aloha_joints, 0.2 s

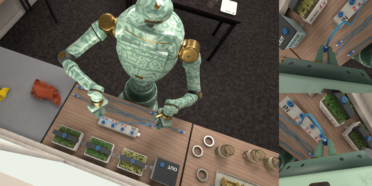R joints 67 39 -76 110 84 -96 35, 487 -137 180, 31 11 -94, 85 -48 22, 14. L joints 19 29 -18 127 82 -135 25, 421 227 172, 33 -9 -94, -83 -51 -24, 14. Torso joints 383. Base. Camera 747 139 1226, -43 -8 -90, -34 94 7
[0.330, 0.509, -0.313, 2.212, 1.436, -2.355, 0.440, 0.13, 1.176, 0.681, -1.318, 1.914, 1.461, -1.682, 0.608, 0.13, 0.383, 0.000, 0.000, 0.000]

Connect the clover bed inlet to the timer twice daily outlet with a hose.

[0.293, 0.404, -0.317, 2.240, 1.271, -2.226, 0.429, 0.00, 1.139, 0.689, -1.247, 1.885, 1.368, -1.539, 0.587, 0.00, 0.383, 0.000, 0.000, 0.000]
